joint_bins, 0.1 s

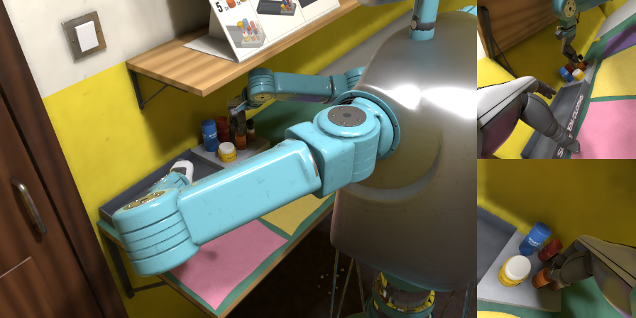R joints 53 6 -56 86 3 -95 69, 564 -53 97, 7 -2 -100, 94 -33 7, 0, tips 15 41 124, 17 52 126, 6 44 68. L joints 98 74 -125 117 15 -3 61, 459 244 117, 27 -26 -93, -68 63 -37, 96, tips 15 12 123, 21 -106 124, 4 -106 125. Torso joints 337. Base. Camera -217 738 813, 57 -57 -60, -75 -66 -9

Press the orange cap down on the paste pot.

127 128 128 127 128 129 128 1 128 128 128 128 128 128 128 128 128 128 128 128 128 128 128 128 255 128 128 128 128 128 128 128 128 128 128 128 128 128
